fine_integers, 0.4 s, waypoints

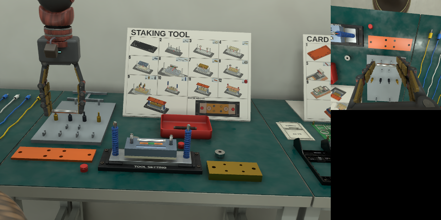R 609 102 912, 1 1 -100, -34 94 1, 69. Camera -103 -321 1246, 90 20 -39, 23 -97 4
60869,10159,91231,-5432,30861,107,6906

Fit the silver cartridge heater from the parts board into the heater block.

58072,-4365,95680,-5446,30930,32,6506
